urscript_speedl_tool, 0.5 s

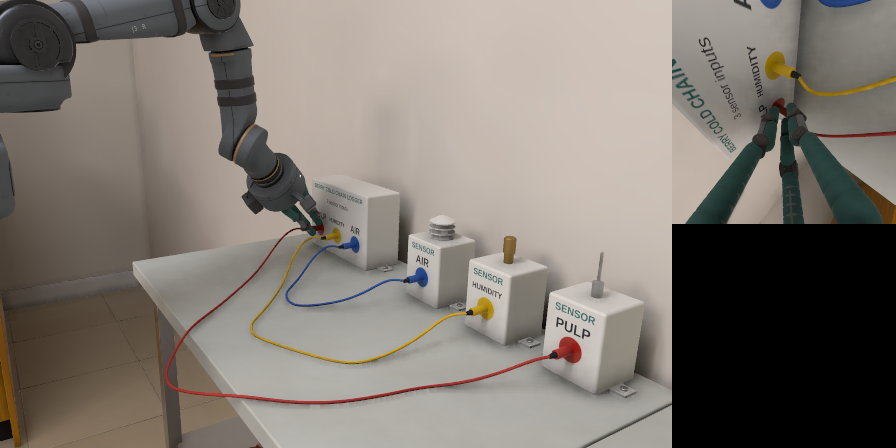R -52 345 1220, 37 68 63, 1 68 -73, 15. Base. Camera 403, 0 27 96, 100 -1 0

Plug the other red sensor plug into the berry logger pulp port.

speedl(in_tool([-0.013, 0.007, -0.006, -0.03, -0.05, -0.02]), a=5)
rq_move(240)
set_base([0.001, 0.000, -0.002])
